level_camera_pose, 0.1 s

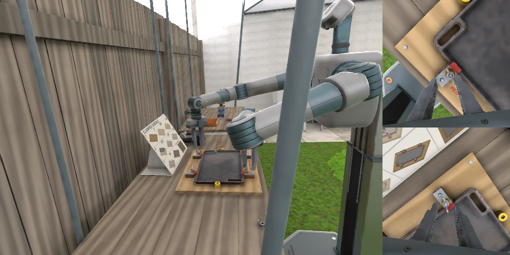R 7 483 1337, 0 100 0, 83 0 56, 35. L 250 514 1053, 0 100 0, -72 0 69, 40. Base. Camera 1372, -2 27 96, 100 8 0
R502621584500600500583500556035 L563629513500600500428500569040 B500500500

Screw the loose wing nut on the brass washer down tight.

R502621584500600500583499556035 L568629512500600500420500560040
